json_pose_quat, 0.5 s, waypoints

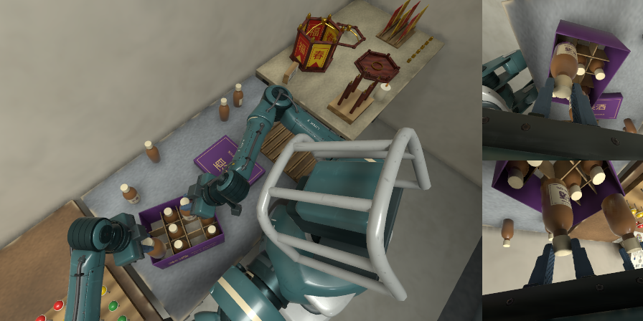R 353 142 284, 50 39 -77, -61 79 0, 26. L 339 291 283, -9 -23 -97, 93 -36 0, 26. Base. Camera 89 227 1008, 31 -36 -88, -71 -71 4
{"right": {"position": [0.353, 0.142, 0.284], "rotation": [0.321, -0.303, 0.890, 0.112], "gripper": 0.026}, "left": {"position": [0.339, 0.291, 0.283], "rotation": [0.068, 0.817, 0.563, -0.102], "gripper": 0.026}, "base": [0.000, 0.000, 0.000]}

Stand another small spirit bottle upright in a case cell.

{"right": {"position": [0.346, 0.156, 0.285], "rotation": [0.323, -0.314, 0.885, 0.115], "gripper": 0.000}, "left": {"position": [0.339, 0.291, 0.284], "gripper": 0.000}}
